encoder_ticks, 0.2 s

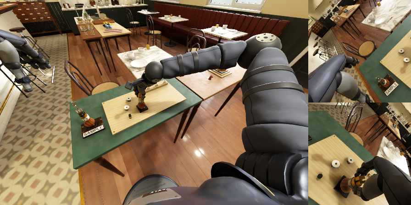R joints 109 36 -112 113 66 -55 66, 538 -74 939, 0 0 -100, 93 36 0, 20, tips 14 26 124, 24 61 125, 7 62 125, -10 42 56, -22 42 51. L joints 116 55 -73 114 87 -100 59, 468 217 1173, 0 0 -100, -100 0 0, 96, tips 15 12 123, 21 -106 124, 4 -106 125, -13 -107 122, -28 -104 102. Torso joints 626. Base. Camera 125 -24 1336, 64 -20 -74, -30 -95 0
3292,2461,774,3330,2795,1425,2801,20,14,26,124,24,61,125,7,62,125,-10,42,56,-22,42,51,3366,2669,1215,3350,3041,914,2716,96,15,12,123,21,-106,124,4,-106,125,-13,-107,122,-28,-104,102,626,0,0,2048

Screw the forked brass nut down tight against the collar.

3290,2385,786,3326,2762,1235,3103,5,17,39,121,22,53,123,6,57,122,-10,43,56,-22,41,51,3366,2669,1215,3350,3041,915,2716,96,15,12,123,21,-106,124,4,-106,125,-13,-107,122,-28,-104,102,627,0,0,2048
